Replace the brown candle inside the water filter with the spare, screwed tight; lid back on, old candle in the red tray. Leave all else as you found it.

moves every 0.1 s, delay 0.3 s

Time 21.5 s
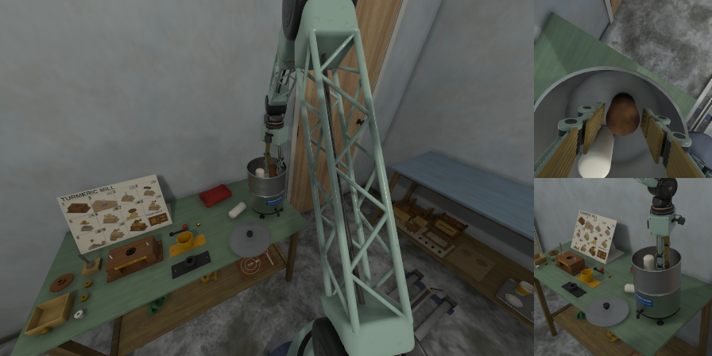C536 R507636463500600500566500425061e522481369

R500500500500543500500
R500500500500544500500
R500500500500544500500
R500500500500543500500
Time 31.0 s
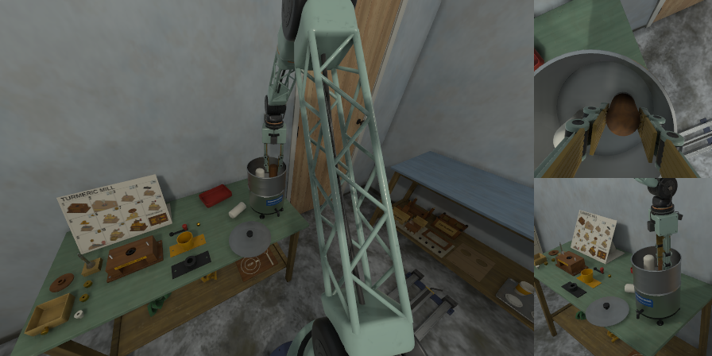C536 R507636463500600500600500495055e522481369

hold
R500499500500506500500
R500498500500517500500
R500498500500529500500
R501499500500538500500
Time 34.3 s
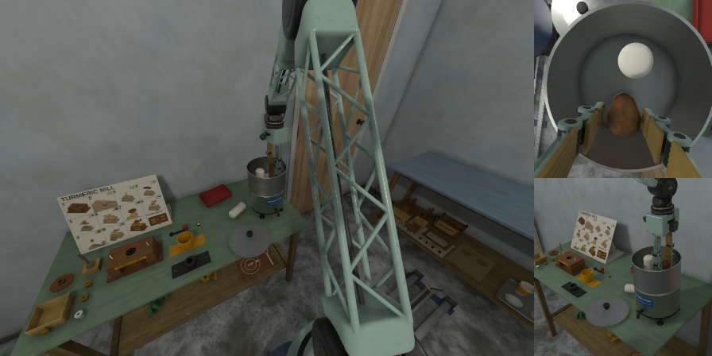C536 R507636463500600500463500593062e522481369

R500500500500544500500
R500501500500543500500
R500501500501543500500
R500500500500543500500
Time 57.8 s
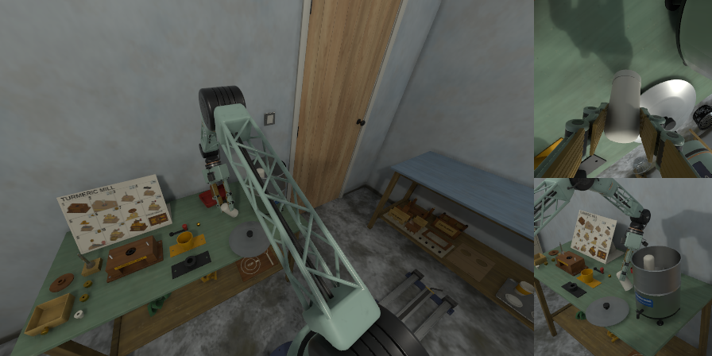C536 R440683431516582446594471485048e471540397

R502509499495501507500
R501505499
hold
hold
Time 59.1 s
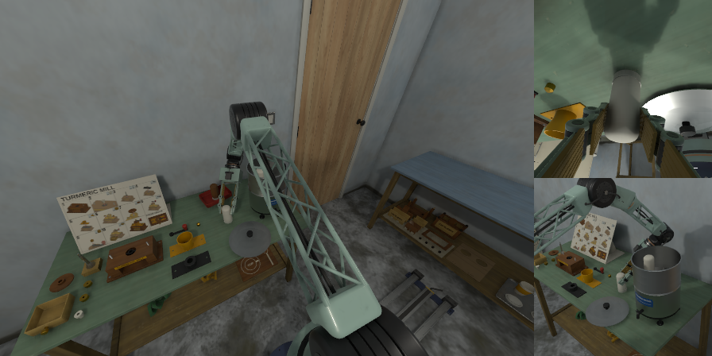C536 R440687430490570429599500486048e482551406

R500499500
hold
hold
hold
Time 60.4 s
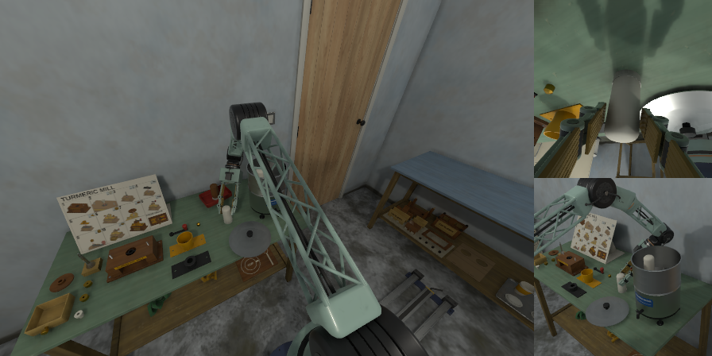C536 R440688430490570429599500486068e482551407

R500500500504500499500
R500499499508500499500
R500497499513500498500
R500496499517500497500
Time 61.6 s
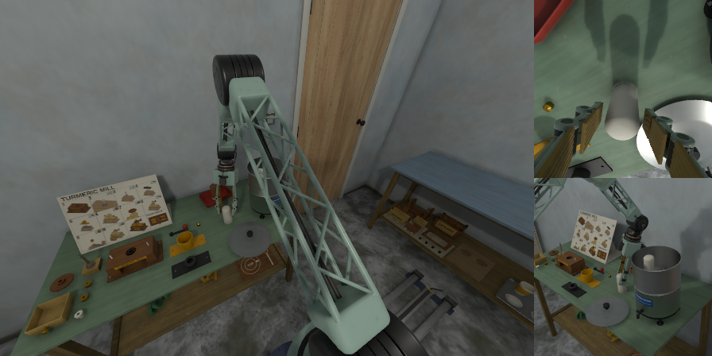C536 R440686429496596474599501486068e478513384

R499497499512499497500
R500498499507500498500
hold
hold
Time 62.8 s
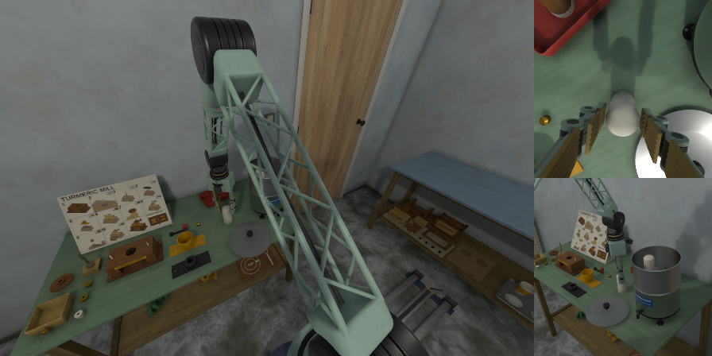C536 R440684428500600500599500486049e474501372

R500499500
R500496500
R501489501
R502480501
R504470502
R506461503
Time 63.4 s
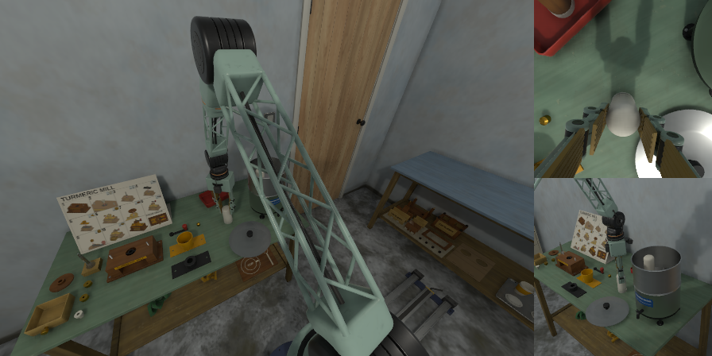C536 R440683428500600500599500486048e474500371

R509455505500499500500
R512450506
R513449507
R513448507499499499500
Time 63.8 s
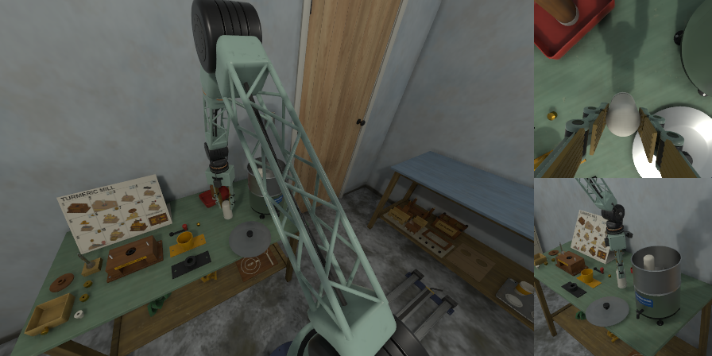C536 R442670429500600500599500486048e480491365

R513448508
R513448508500499499500
R513449507
R513448507500499500500
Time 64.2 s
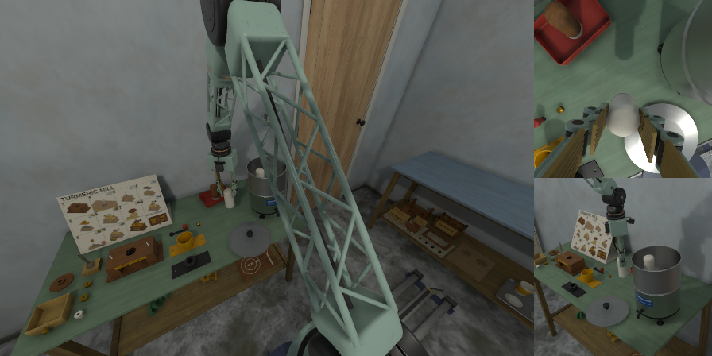C536 R448647432500600500599500488048e488480357

R513449507499499499500
R513448508499499499500
R514450508
R516453508500499500500
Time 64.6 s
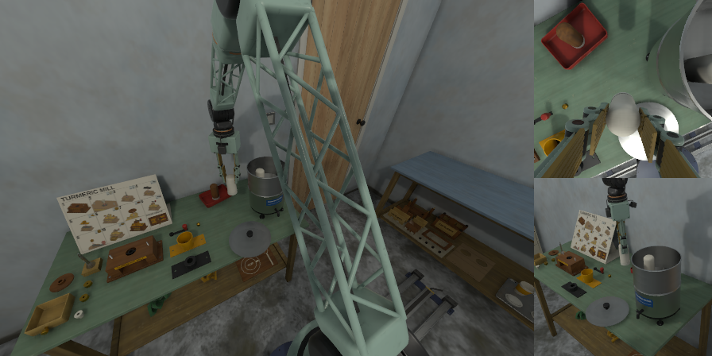C536 R453628435499600501599501489048e496472349

R520459511500499500500
R526467514500499499500
R533478518500499499500
R540488521500499499500
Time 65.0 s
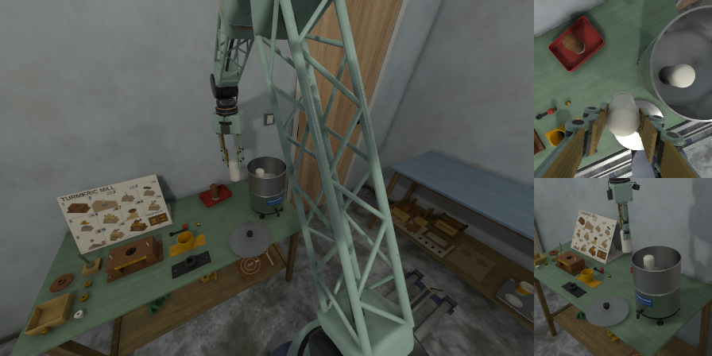C536 R459608438499600500600501490048e503466343

R545495524500499500500
R548499525500499500500
R549501525
R548503525501499498500
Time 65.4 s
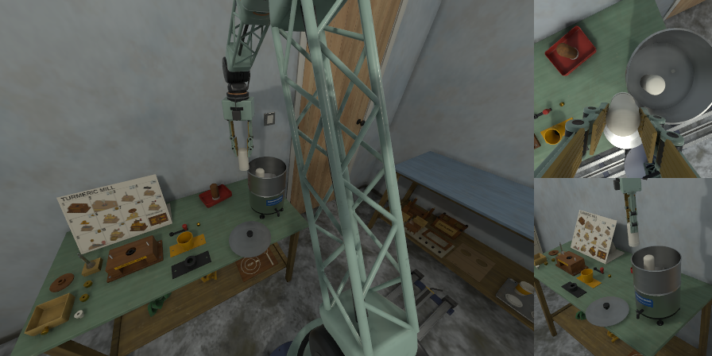C536 R476599447499600500600501492048e511466345

R545507523501499498500
R541514521501499498500
R534520518
R524526513
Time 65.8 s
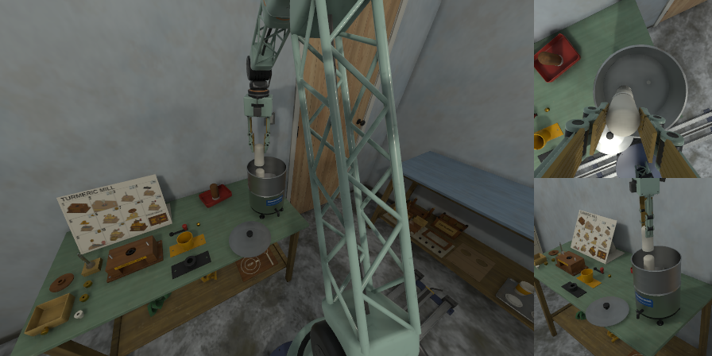C536 R495601457499600499600501493048e519468352

R515531508
R507535504501499499500
R503535502
R501535500
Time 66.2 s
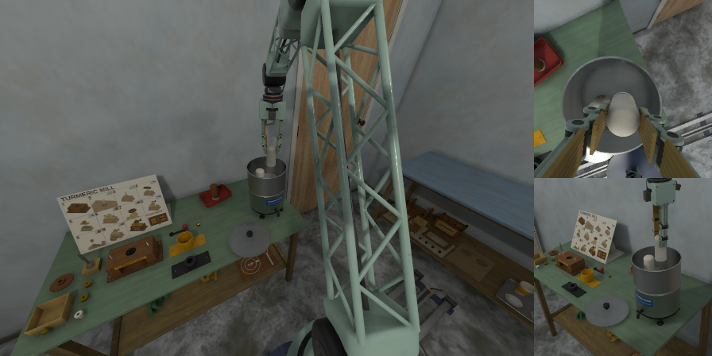C536 R506609462499600499600501494048e523473359

R500532499
R499526499
R499520500
R500513500
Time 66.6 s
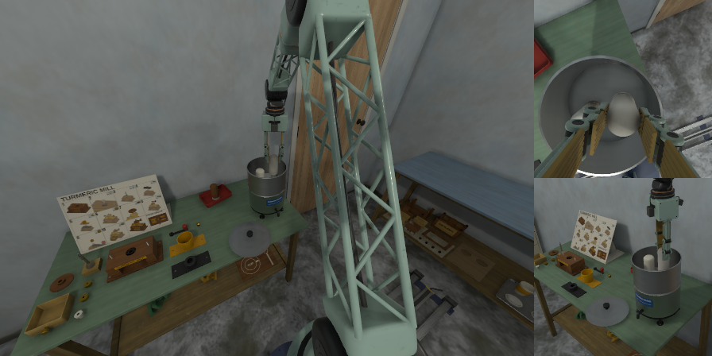C536 R507624463500600499600500495048e523477365

R500506500
R500502499
hold
R500500500
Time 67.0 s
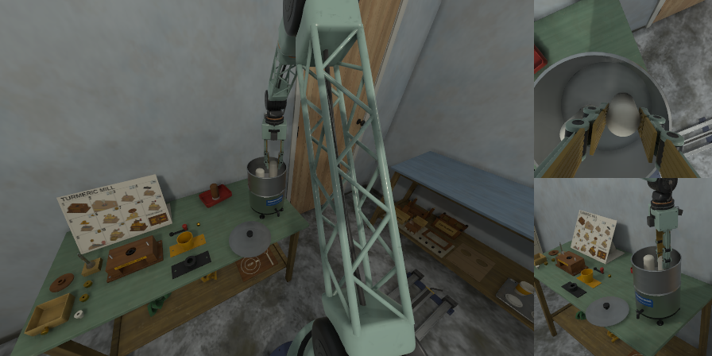C536 R507631463500600500600500495048e522480367

hold
hold
hold
R500501500
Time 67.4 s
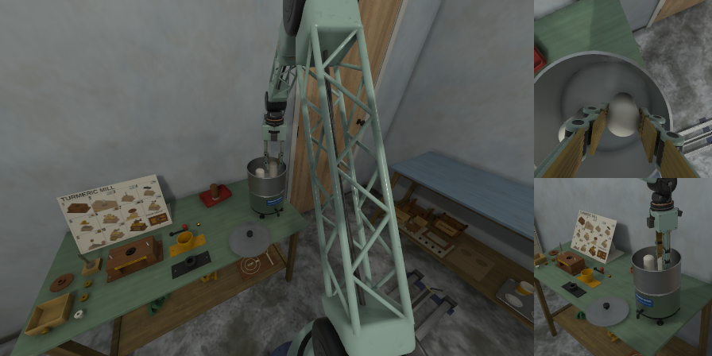C536 R507632463500600500600500495048e522480368

R500504500
R500505500
R500506500
R500505500
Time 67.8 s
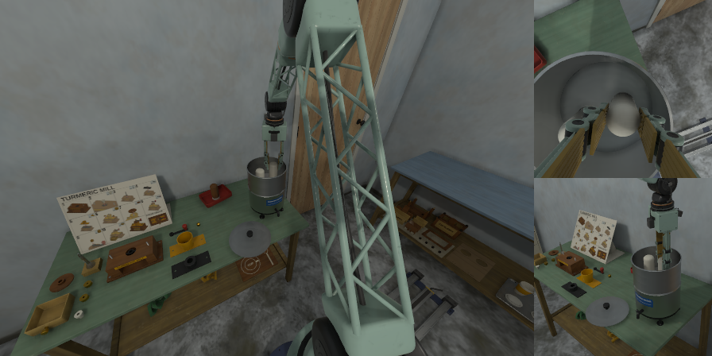C536 R507633463500600500600500495048e522480368

R500506500
R500505500
R500505500
R500499500
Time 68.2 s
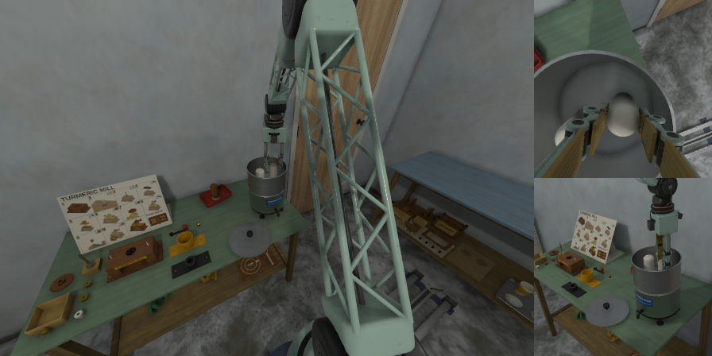C536 R507635463500600500600500495048e522481369

hold
hold
hold
hold
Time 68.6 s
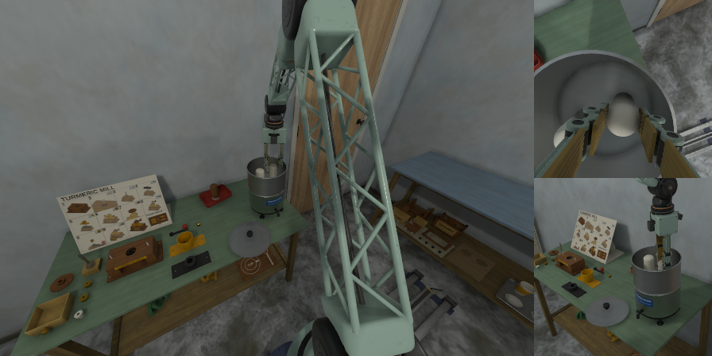C536 R507635463500600500600500495048e522481369

hold
R500500500500511500500
R500500500500523500500
R500500500500534500500
R500501500500540500500
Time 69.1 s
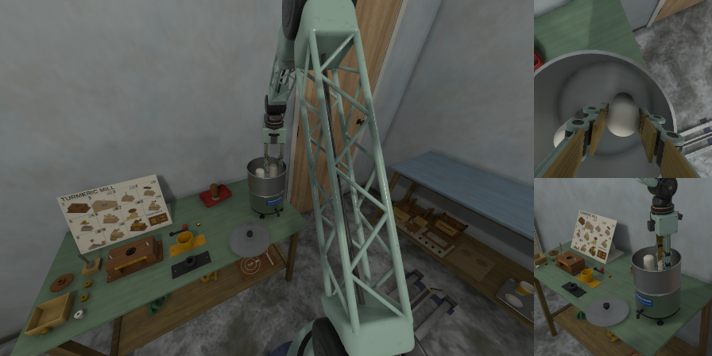C536 R507635463500600500599500490048e522481369

R500501500500543500500
R500501499500543500500
R500501499500543500500
R500501499500543500500
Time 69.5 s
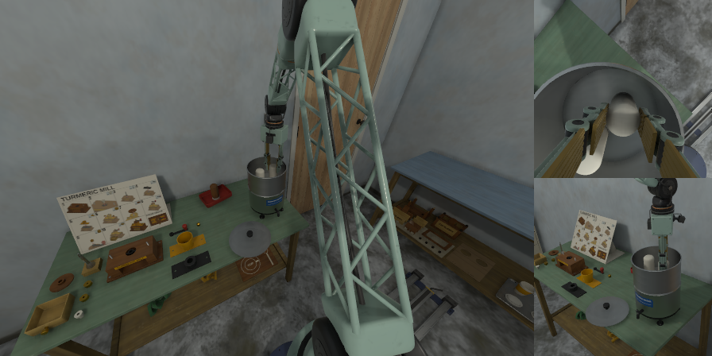C536 R507635463500600500580500440048e522481369

R500501499500543500500
R500501499500543500500
R500501499500544500500
R501501499500544500500
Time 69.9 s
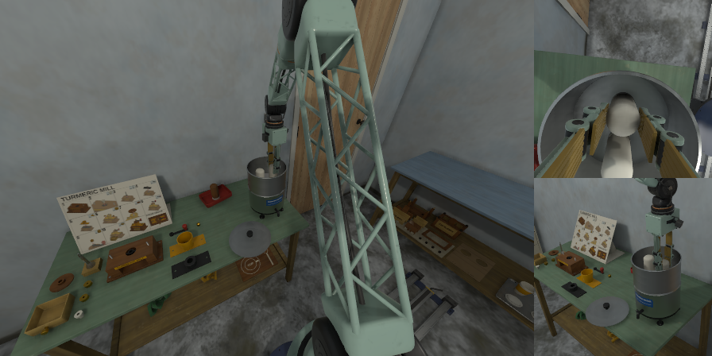C536 R507635463500600500522500403048e522481369

R501501499500543500500
R500501499500543500500
R500501499500543500500
R500501499500543500500
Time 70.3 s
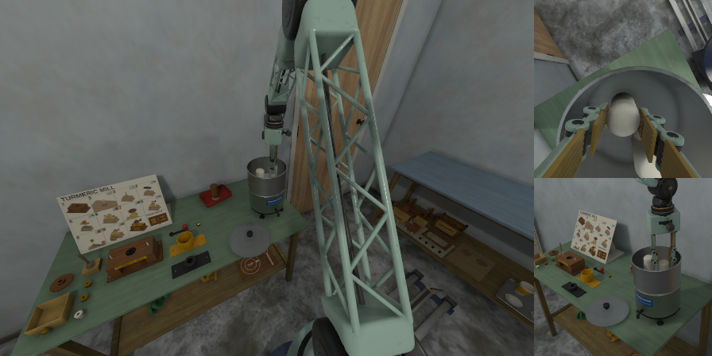C536 R507636463500600500461500408048e522481369

R500501499500544500500
R500501498500544500500
R500501498500543500500
R500501498500543500500
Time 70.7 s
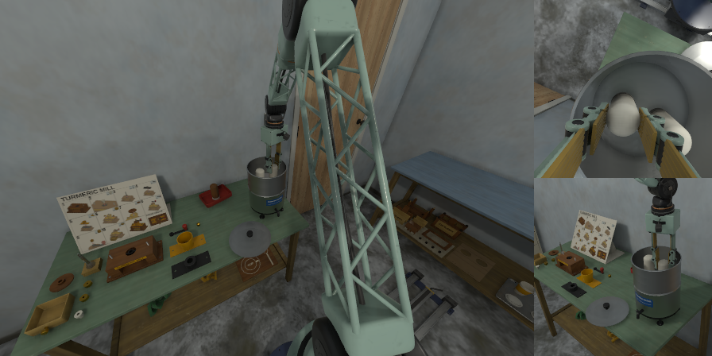C536 R507636463500600500419500442048e522481369

R500501498499544500500
R500501498499544500500
R500501498499543500500
R500501498499543500500
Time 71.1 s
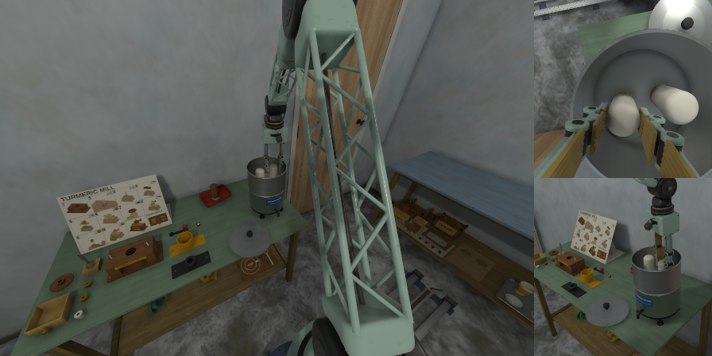C536 R507636463500600501400500501048e522481369

R500501498499543501500
R500501498499543501500
R499501499500543501500
R499501499500544500500
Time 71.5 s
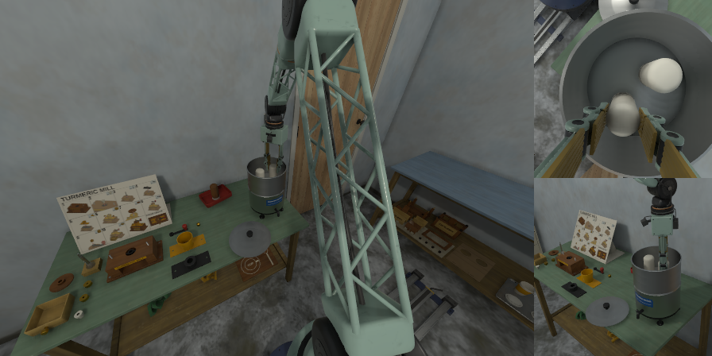C536 R507636463500600501419500559048e522481369

R499501499500544501500
R499501499500543501500
R499501499500543501500
R499501499500543500500
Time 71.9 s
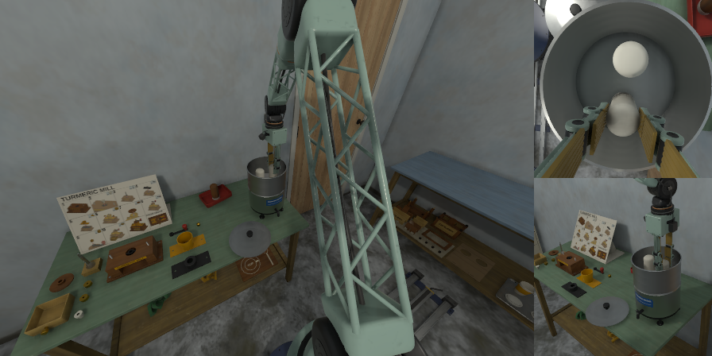C536 R507636463500600500477500597048e522481369

R499501499500543500500
R499501499500543501500
R499501499500544501500
R499501499500544500500
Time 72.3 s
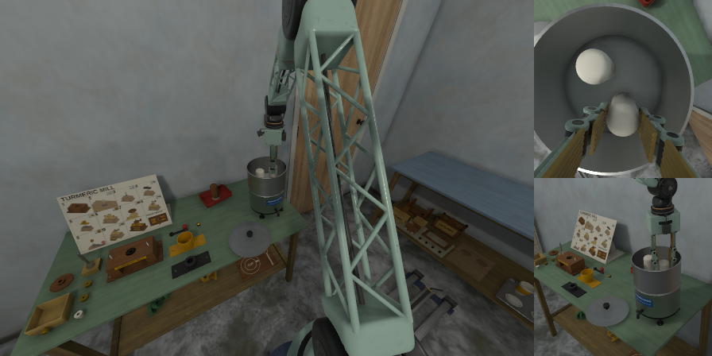C536 R507636463500600500537500593048e522481369

R499501499500543500500
R499501500500537500500
R499501500500529500500
R499501500500516500500
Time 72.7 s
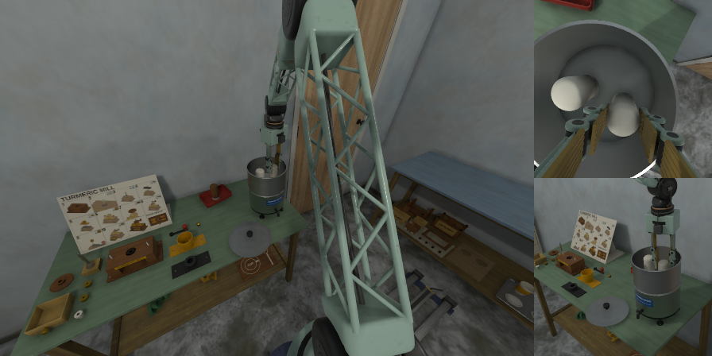C536 R507636463500600500584500554048e522481369

R499501500500506500500
hold
hold
R500500500
